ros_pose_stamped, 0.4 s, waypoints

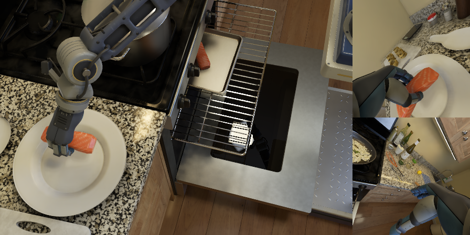R 453 -388 612, 0 0 -100, 74 -67 0, 81, tips 13 -10 103, 18 89 104, 3 90 105, -11 90 102. L 823 522 412, 13 -2 -99, -13 -99 0, 24, tips 14 -21 104, 18 -57 105, 3 -58 105, -11 -56 103. Camera 445 755 1179, 18 -41 -90, -96 -28 -6
right_pose: {position: {x: 0.4526, y: -0.3877, z: 0.6121}, orientation: {x: -0.914, y: -0.406, z: 0.000, w: 0.001}}
right_gripper: {position: 0.0806}
right_thumb: {thumb_x: 0.0125, thumb_y: -0.0103, thumb_z: 0.1033}
right_index: {index_x: 0.0178, index_y: 0.0890, index_z: 0.1043}
right_middle: {middle_x: 0.0033, middle_y: 0.0896, middle_z: 0.1053}
right_ring: {ring_x: -0.0105, ring_y: 0.0899, ring_z: 0.1022}
left_pose: {position: {x: 0.8231, y: 0.5224, z: 0.4118}, orientation: {x: 0.996, y: -0.066, z: 0.066, w: 0.005}}
left_gripper: {position: 0.0238}
left_thumb: {thumb_x: 0.0138, thumb_y: -0.0212, thumb_z: 0.1037}
left_index: {index_x: 0.0177, index_y: -0.0573, index_z: 0.1048}
left_middle: {middle_x: 0.0031, middle_y: -0.0579, middle_z: 0.1049}
left_ring: {ring_x: -0.0105, ring_y: -0.0561, ring_z: 0.1029}

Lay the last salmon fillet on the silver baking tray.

right_pose: {position: {x: 0.4525, y: -0.3879, z: 0.6121}, orientation: {x: -0.914, y: -0.405, z: 0.000, w: 0.001}}
left_pose: {position: {x: 0.7751, y: 0.4835, z: 0.4085}, orientation: {x: 0.995, y: -0.071, z: 0.066, w: 0.006}}
left_gripper: {position: 0.0086}
left_thumb: {thumb_x: 0.0137, thumb_y: -0.0306, thumb_z: 0.1017}
left_index: {index_x: 0.0178, index_y: -0.0519, index_z: 0.1037}
left_middle: {middle_x: 0.0031, middle_y: -0.0549, middle_z: 0.1039}
left_ring: {ring_x: -0.0101, ring_y: -0.0536, ring_z: 0.1024}
